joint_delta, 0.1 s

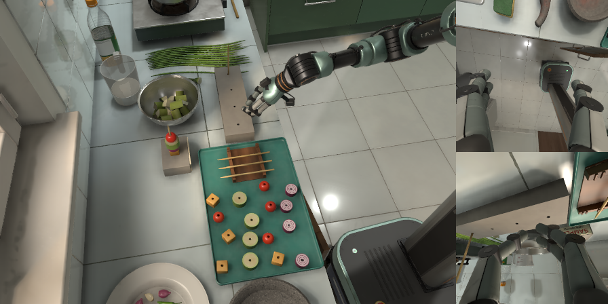R joints -6 41 107 17 -65 -51, 529 -470 99, 59 -27 -76, 41 91 -1, 13, tips 0 -16 146, 12 14 147, -12 14 147. L joints -21 136 122 -59 49 -61, 411 362 278, 0 0 -100, 0 -100 0, 126, tips 0 75 145, 12 -74 147, -12 -74 147. Torso joints 775. Base. Camera 768 300 1014, -12 -55 -82, -97 25 -3

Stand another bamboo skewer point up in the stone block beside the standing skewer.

R581446469552389392501i500499500m500499500 L500500500500500499500 B500500500
